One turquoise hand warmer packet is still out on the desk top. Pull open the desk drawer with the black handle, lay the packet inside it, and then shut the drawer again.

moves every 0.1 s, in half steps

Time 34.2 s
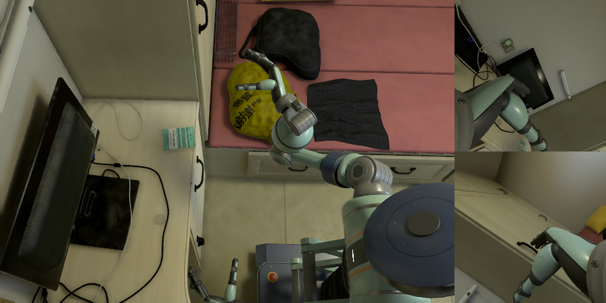C563 R513755443404490525526490596096t515488623i521606624m504606625r487607622e555844421 L491797312482483597598495517096t515512623i521394624m504394625r487393622e569870245

R503498500t503498499i500499500m500499500r500499500 L503498500
Rt501488495m500485500r500490501
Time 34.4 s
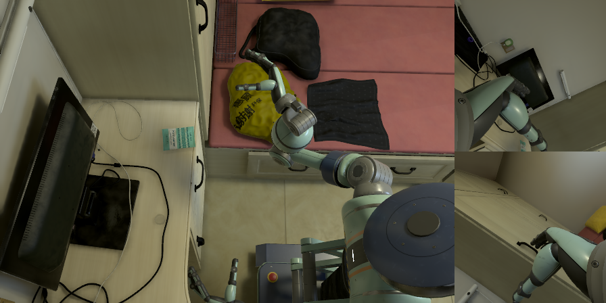C563 R513755443404490525526491596096t517487623i521605624m504605625r487606622e555844421 L491797312482483597598495517096t515512623i521394624m504394625r487393622e569870245

R504498501t501483492i501485504m500481501r499481503
Ri502480504m499485502r497480502
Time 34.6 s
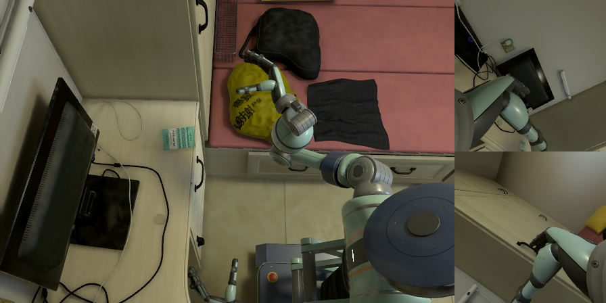C563 R513755443404490525526491596096t517474617i522597627m504590626r487592624e555844421 L491797312482483597598495517096t515512623i521394624m504394625r487393622e569870245

Ri502480503m499489503r498481501
Ri500480501m499489502r499483500
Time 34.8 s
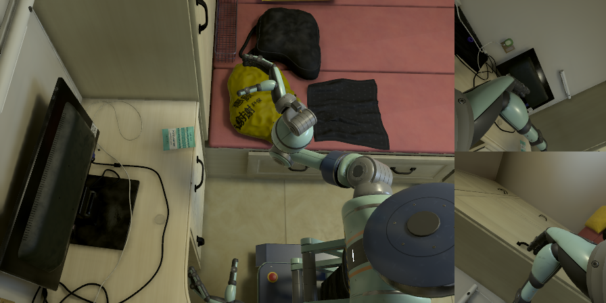C563 R513755443404490525526491596096t517471615i523583629m503585628r485580624e555844421 L491797312482483597598495517096t515512623i521394624m504394625r487393622e569870245

Ri499480499m500487501r501485499
Ri498481498m500486500r502486499
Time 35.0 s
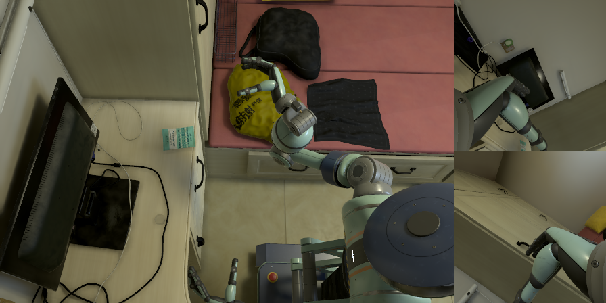C563 R513755443404490525526491596087t517471615i522569628m503576629r486570624e555844421 L491797312482483597598495517096t515512623i521394624m504394625r487393622e569870245

Ri499483497m501486499r502486498
Rm501486498r501488498
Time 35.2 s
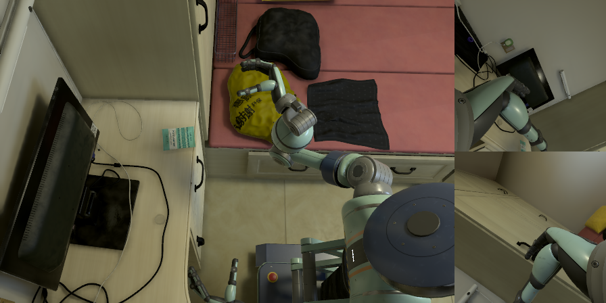C563 R513755443404490525526491596077t517471615i521559626m504567628r487561623e555844421 L491797312482483597598495517096t515512623i521394624m504394625r487393622e569870245

Rm501487497
hold
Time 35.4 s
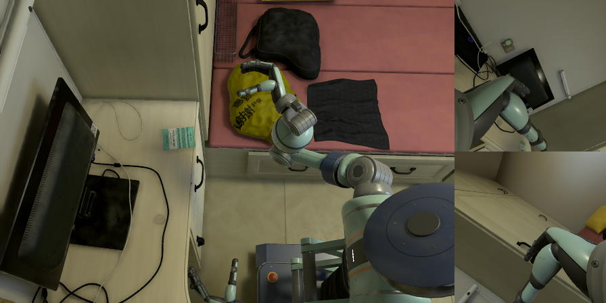C563 R513755443404490525526491596071t517471615i521556626m504558626r487557622e555844421 L491797312482483597598495517096t515512623i521394624m504394625r487393622e569870245

hold
hold
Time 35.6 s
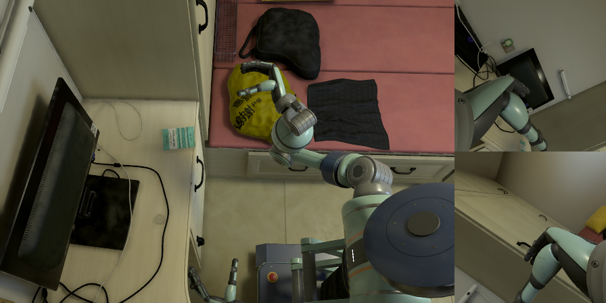C563 R513755443404490525526491596070t517471615i521556626m504556625r487557622e555844421 L491797312482483597598495517096t515512623i521394624m504394625r487393622e569870245

hold
hold
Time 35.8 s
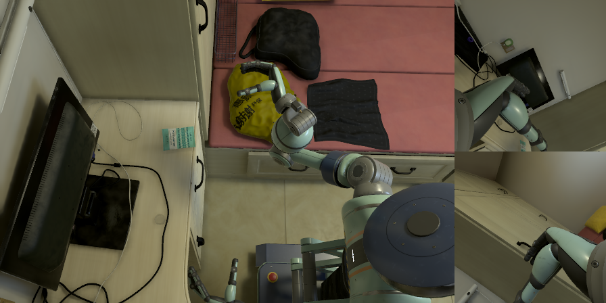C563 R513755443404490525526491596070t517471615i521556626m504556625r487557622e555844421 L491797312482483597598495517096t515512623i521394624m504394625r487393622e569870245

R507496500
hold
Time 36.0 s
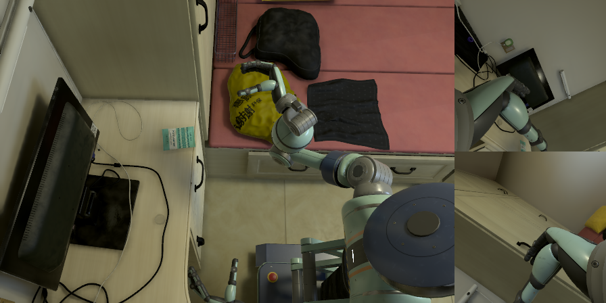C563 R514755443404490525526491596070t517471615i521556626m504556625r487557622e555843422 L491797312482483597598495517096t515512623i521394624m504394625r487393622e569870245

hold
hold
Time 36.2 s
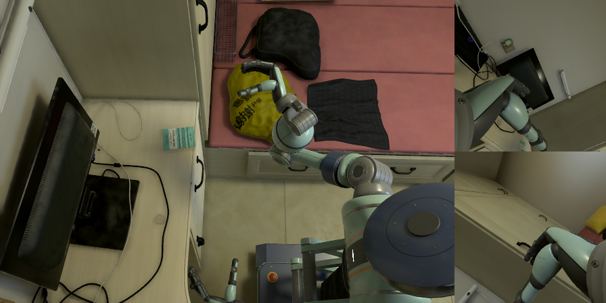C563 R514755443404490525526491596070t517471615i521556626m504556625r487557622e555843422 L491797312482483597598495517096t515512623i521394624m504394625r487393622e569870245

R503492500 L503494500
R503480500e502490494 L503482500e493480500
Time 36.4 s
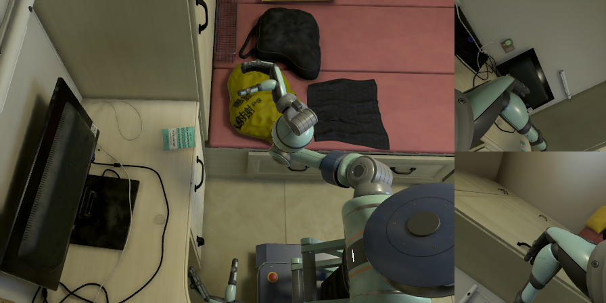C563 R514754443404490525526491596070t517471615i521556626m504556625r487557622e554843422 L491796312482483597598495517096t515512623i521394624m504394625r487393622e568870245

R504466501e503476492 L503464500e494462501
R504452501e500462493 L504450501e490452500
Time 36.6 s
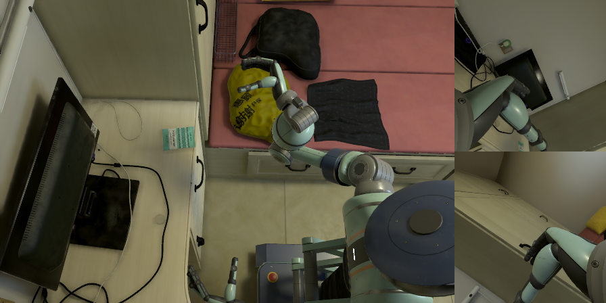C563 R514749443404490525526491596070t517471615i521556626m504556625r487557622e554839422 L491792312482483597598495517096t515512623i521394624m504394625r487393622e568866245

R504448501e495458494 L504448501e487452500
R504452501e496460495 L503452500e490454500
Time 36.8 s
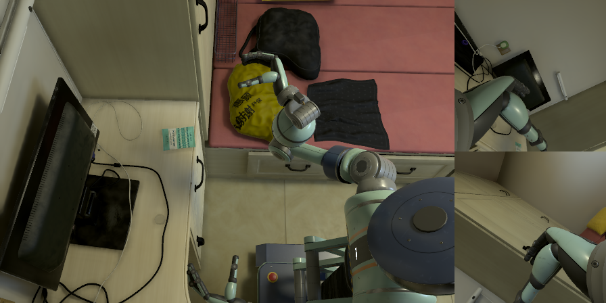C563 R514744443404490525526491596070t517471615i521556626m504556625r487557622e553833422 L491786312482483597598495517096t515512623i521394624m504394625r487393622e567862245

R503456500e502466494 L503456500e493454500
R503458500e503468492 L504460501e494456498
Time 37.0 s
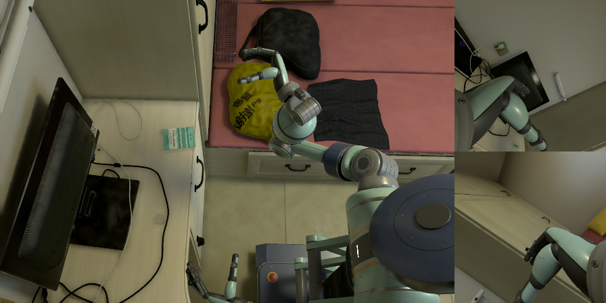C563 R513739443404490525526490596070t517471615i521556626m504556625r487557622e553829422 L491781312482483597598495517096t515512623i521394624m504394625r487393622e567857246

R504458501e502468491 L504458501e494456498
R504462501e504474491 L503464500e497458498
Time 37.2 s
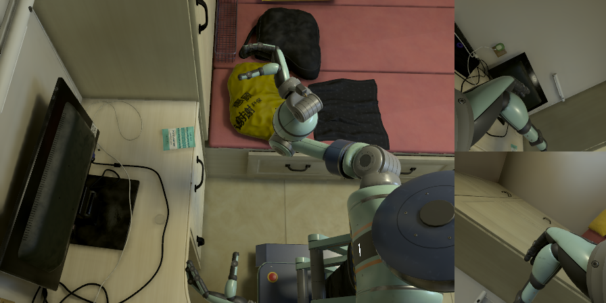C563 R514735443404490525526491596070t517471615i521556626m504556625r487557622e553824422 L491777312482483597598495517096t515512623i521394624m504394625r487393622e567852245

R504474501e511486489 L502474501e502464497
hold
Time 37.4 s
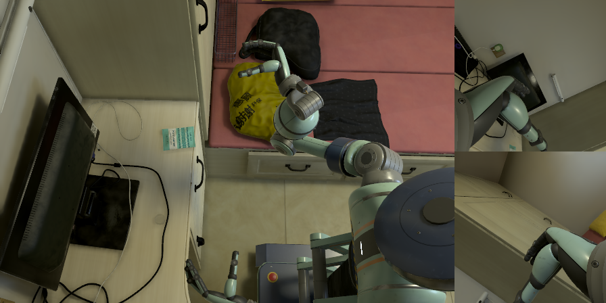C563 R514733443404490525526491596070t517471615i521556626m504556625r487557622e554821422 L491775312482483597598495517096t515512623i521394624m504394625r487393622e568848245

hold
hold
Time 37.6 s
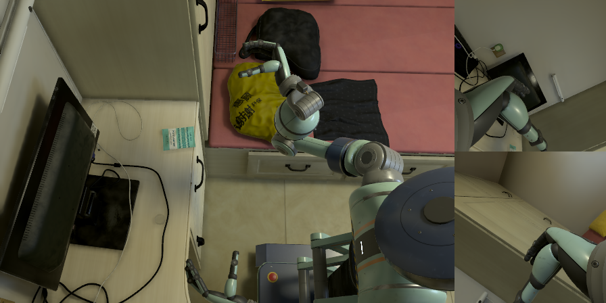C563 R514733443404490525526491596070t517471615i521556626m504556625r487557622e555822421 L491775312482483597598495517096t515512623i521394624m504394625r487393622e569848245

hold
L503496500
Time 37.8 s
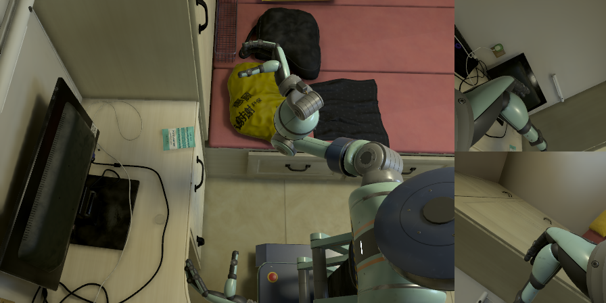C563 R513733443404490525526491596070t517471615i521556626m504556625r487557622e555821422 L491775312482483597598495517096t515512623i521394624m504394625r487393622e569848245

hold
R501496498
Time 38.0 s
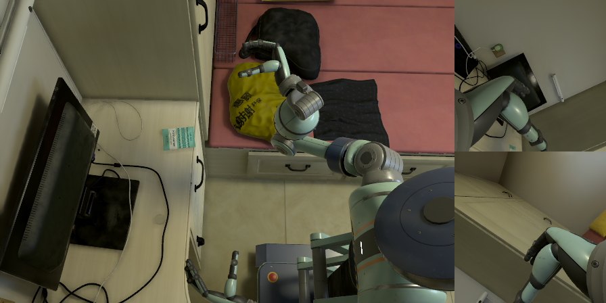C563 R514733443404490525526491596070t517471615i521556626m504556625r487557622e555821422 L491775312482483597598495517096t515512623i521394624m504394625r487393622e569848245

R492500497502500497500
R482502494505500496500e510510500
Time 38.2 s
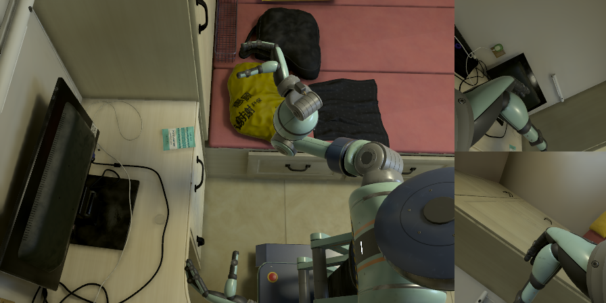C563 R512733442404491525526489596070t517471615i521556626m504556625r487557622e555821421 L491775312482483597598495517096t515512623i521394624m504394625r487393622e569848245

R473506489508502493500e515510504
R465512486509502492500e515510504
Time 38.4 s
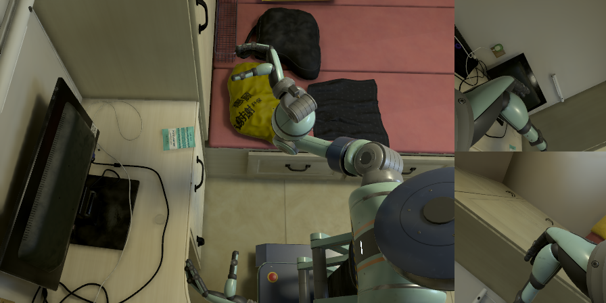C563 R508734441404493526526485595070t517471615i521556626m504556625r487557622e556822423 L491775312482483597598495517096t515512623i521394624m504394625r487393622e569848245

R457516480511502489500e515510507
R447524474515502487500e520510507
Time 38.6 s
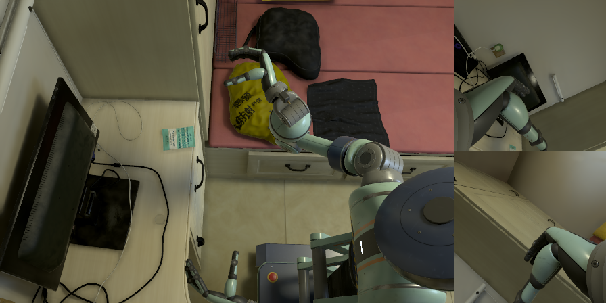C563 R503737439404496526526479594070t517471615i521556626m504556625r487557622e558822424 L491775312482483597598495517096t515512623i521394624m504394625r487393622e569848245

R440532469518502486500e523510510
R434546464521500483500e524510511
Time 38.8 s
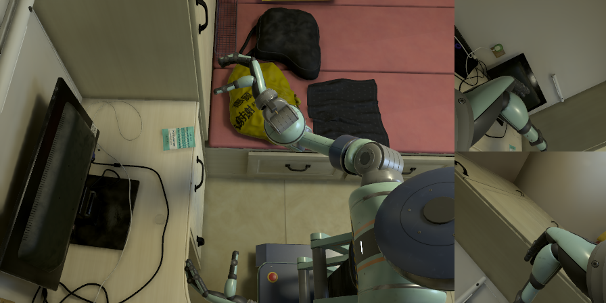C563 R496741435404499527526471592070t517471615i521556626m504556625r487557622e561823425 L491775312482483597598495517096t515512623i521394624m504394625r487393622e569848245

R430558459525500481500e525510514
R430570456527500481500e526508515
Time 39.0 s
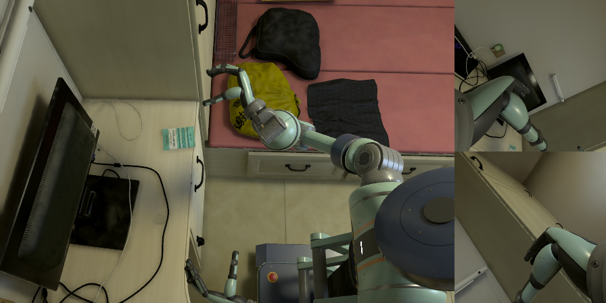C563 R487749430404504527524460589070t517471615i521556626m504556625r487557622e564824428 L491775312482483597598495517096t515512623i521394624m504394625r487393622e569848245

R431586452529498479500e528506516
R435602447533494477500e531504516
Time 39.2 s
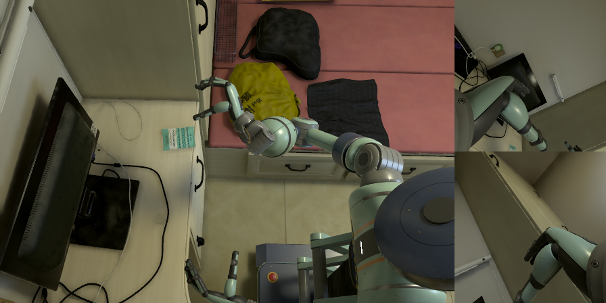C563 R480759425404508527519449584070t517471615i521556626m504556625r487557622e568825430 L491775312482483597598495517096t515512623i521394624m504394625r487393622e569848245

R441620445535492474500e531504516
R450634447535490474500e531502516
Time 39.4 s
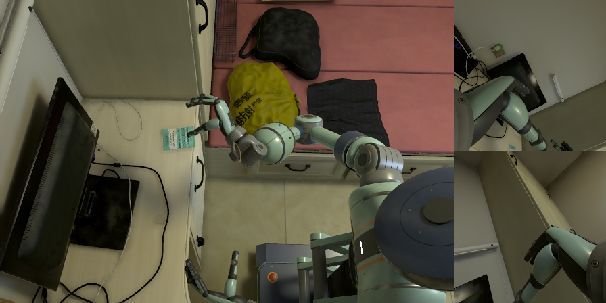C563 R473773419405514526511436576070t517471615i521556626m504556625r487557622e572825432 L491775312482483597598495517096t515512623i521394624m504394625r487393622e569848245

R462646448535486474500e529500515
R476658449536484472500e529500515
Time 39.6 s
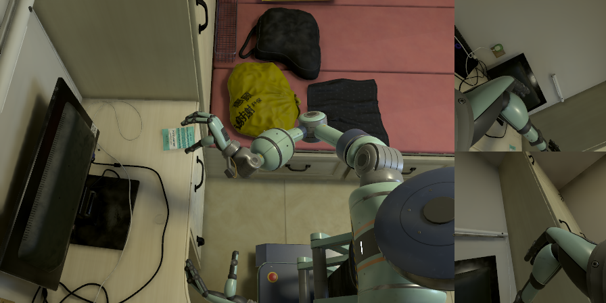C563 R469790413405520524501425567070t517471615i521556626m504556625r487556622e577825435 L491775312482483597598495517096t515512623i521394624m504394625r487393622e569848245

R492668451538482471500e526500515
R508670456536480470500e526498515
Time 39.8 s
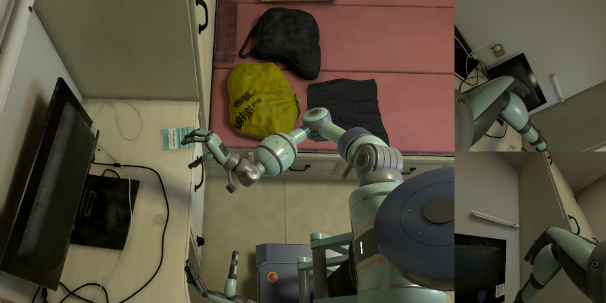C563 R469810408406527521488417555070t517471615i521556626m504556625r487556622e581825437 L491775312482483597598495517096t515512623i521394624m504394625r487393622e569848245

R525670464532478469500e526496512
R540670470530476470500e526494512
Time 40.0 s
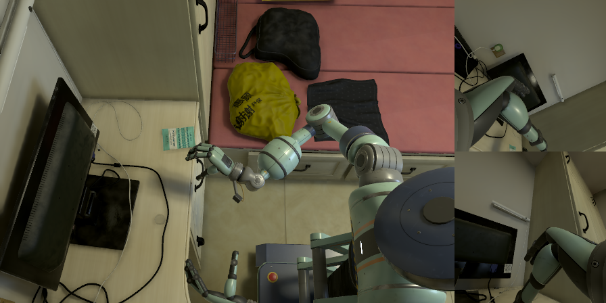C563 R472829404408536517474413543070t517471615i521556626m504556625r487556622e585824440 L491775312482483597598495517096t515512623i521394624m504394625r487393622e569848245

R551662476528476471500e523496510
R561648483525478471500e520496507
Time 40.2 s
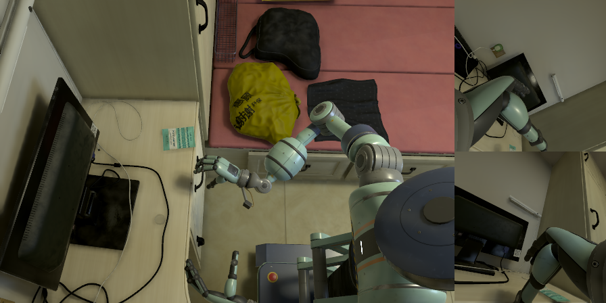C563 R478847402411544513462413531070t517471615i521556626m504556625r487556622e589823442 L491775312482483597598495517096t515512623i521394624m504394625r487393622e569848245

R567636488522478471500e517496508
R569622492518480473500e515496507
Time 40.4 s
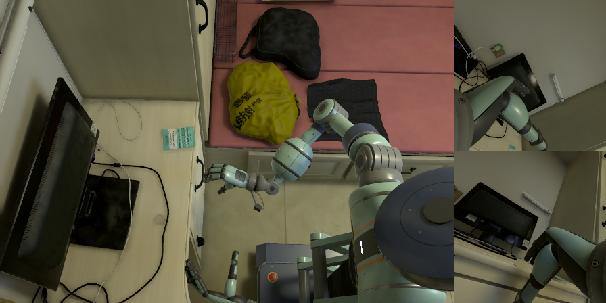C563 R485862401415552510450416520070t517471615i521556626m504556625r487556622e592822443 L491775312482483597598495517096t515512623i521394624m504394625r487393622e569848245

R567602498515484477500e510498503
R560582501512486481500e508498503
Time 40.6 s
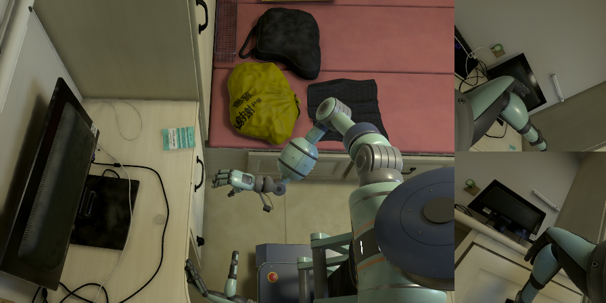C563 R492873401419558508443419513070t517471615i521556626m504556625r487556622e594821444 L491775312482483597598495517096t515512623i521394624m504394625r487393622e569848245

R552564502509488485500e504500501
R539544502507492488500e501502498
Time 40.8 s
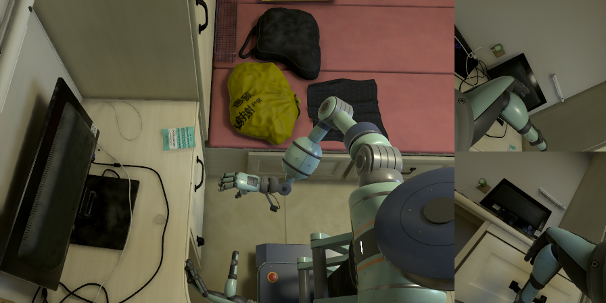C563 R498879401422562507438422508070t517471615i521556626m504556625r487556622e596820445 L491775312482483597598495517096t515512623i521394624m504394625r487393622e569848245

R522524501505494494500e497502498
R510510500
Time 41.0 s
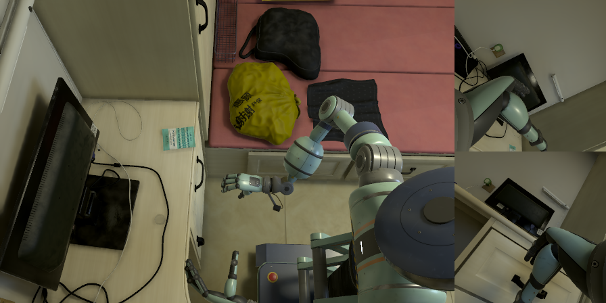C563 R499882401423564506437423505070t517471615i521556626m504556625r487556622e597820445 L491775312482483597598495517096t515512623i521394624m504394625r487393622e569848245

R504500501
hold
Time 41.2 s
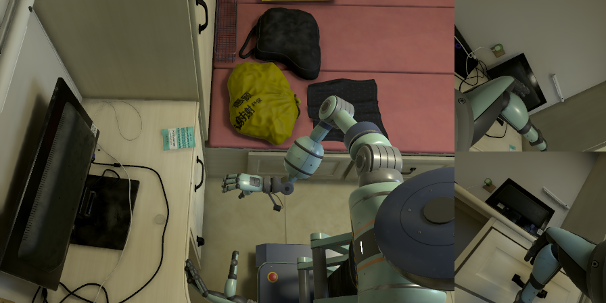C563 R500882401423564506437423505070t517471615i521556626m504556625r487556622e597819446 L491775312482483597598495517096t515512623i521394624m504394625r487393622e569848245

hold
hold
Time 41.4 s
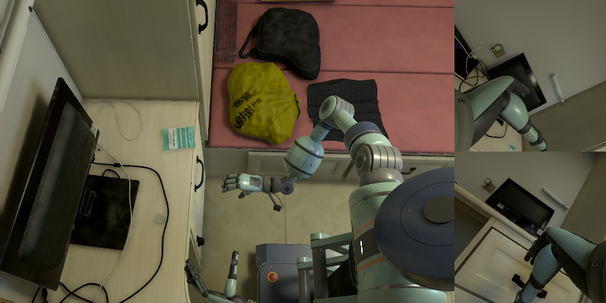C563 R500882401423564506437423505070t517471615i521556626m504556625r487556622e597819446 L491775312482483597598495517096t515512623i521394624m504394625r487393622e569848245

hold
R500498500
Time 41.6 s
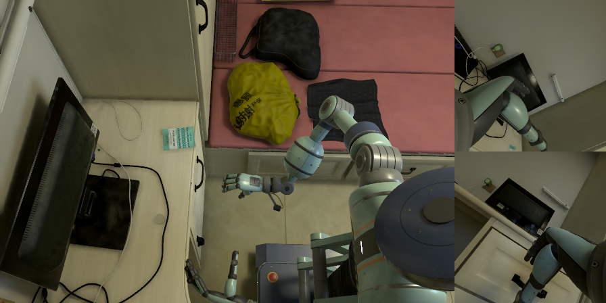C563 R500882401423564506437423505070t517471615i521556626m504556625r487556622e597819446 L491775312482483597598495517096t515512623i521394624m504394625r487393622e569848245

hold
hold
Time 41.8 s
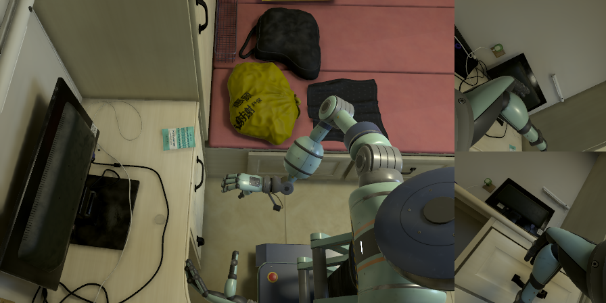C563 R499882401423564506437423505070t517471615i521556626m504556625r487556622e597819446 L491775312482483597598495517096t515512623i521394624m504394625r487393622e569848245

hold
R488510516
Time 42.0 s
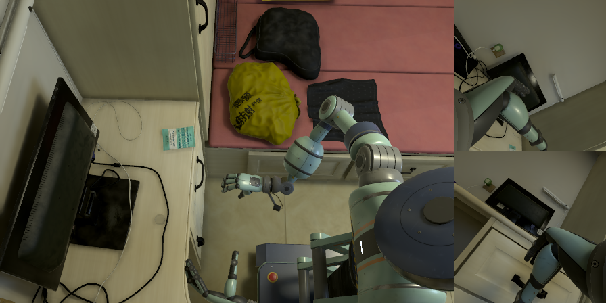C563 R499882402423564506437423505070t517471615i521556626m504556625r487556622e597819446 L491775312482483597598495517096t515512623i521394624m504394625r487393622e569848245

R473522535
R461532551500502497500
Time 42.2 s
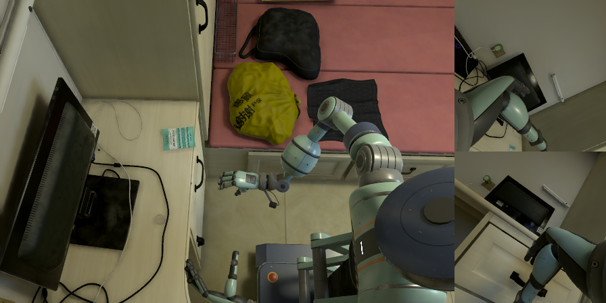C563 R495885406423564507437423505070t517471615i521556626m504556625r487556622e596820445 L491775312482483597598495517096t515512623i521394624m504394625r487393622e569848245

R454540560
R450542565
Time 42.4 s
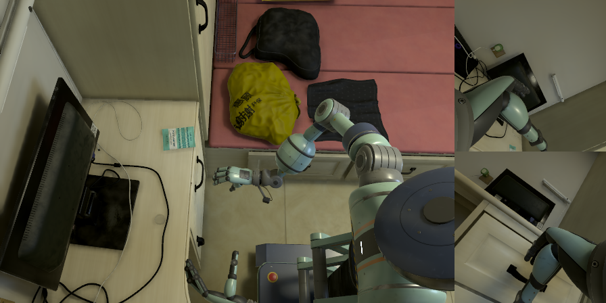C563 R489890413424564507436424506070t517471615i521556626m504556625r487556622e593821444 L491775312482483597598495517096t515512623i521394624m504394625r487393622e569848245

R449540567
R454534553500502497500
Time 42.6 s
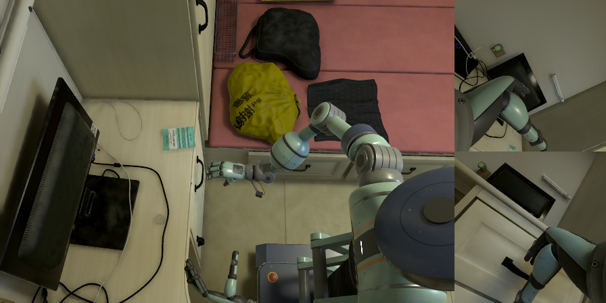C563 R484894421424565507436424506070t517471615i521556626m504556625r487556622e590823441 L491775312482483597598495517096t515512623i521394624m504394625r487393622e569848245

R460528540
R465518523
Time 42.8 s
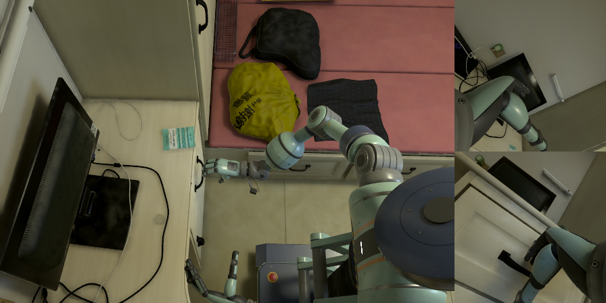C563 R479897424425565507435424507070t517471615i521556626m504556625r487556622e587825439 L491775312482483597598495517096t515512623i521394624m504394625r487393622e569848245

R468512508
R473514502
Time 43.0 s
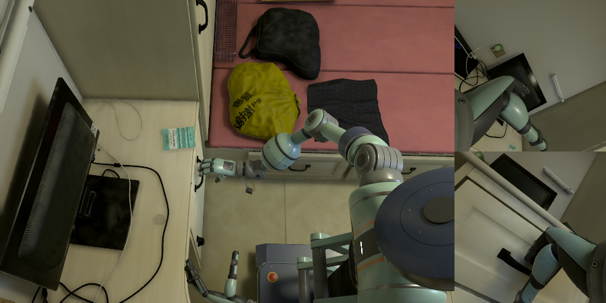C563 R475899425425565507435424507070t517471615i521556626m504556625r487556622e584827437 L491775312482483597598495517096t515512623i521394624m504394625r487393622e569848245

R477518500
R488524499
